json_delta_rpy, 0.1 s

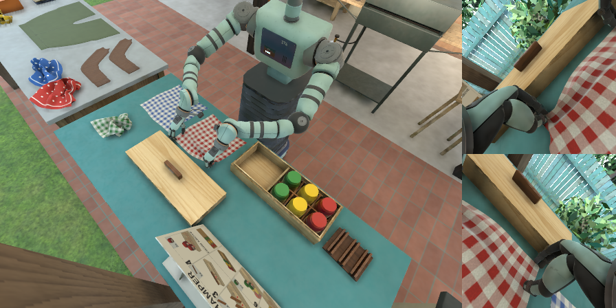R 644 -125 798, -1 0 -100, 100 -4 -1, 35, tips 13 16 104, 18 63 106, 3 63 105. L 647 97 792, -1 -1 -100, -100 4 1, 0, tips 12 -37 102, 18 -44 105, 3 -41 104. Base. Camera 999 469 1646, -45 -33 -83, -67 74 7

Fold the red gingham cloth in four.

{"right": {"position": {"x": -0.1, "y": 0.3, "z": -1.2}, "grip": 0.44}}
